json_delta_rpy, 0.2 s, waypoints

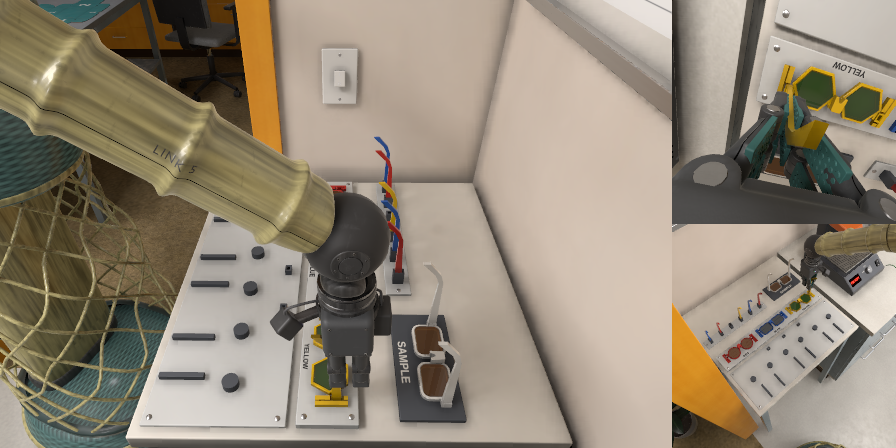R 892 -238 71, 3 0 -100, -33 94 -1, 4. Base. Camera 990 -554 592, -26 72 -64, 94 34 0

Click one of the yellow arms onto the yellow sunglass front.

{"arm": {"position": {"x": -0.7, "y": 0.0, "z": 2.1}, "rotation": {"roll": 0.1, "pitch": -0.1, "yaw": 0.0}, "grip": 0.00}}
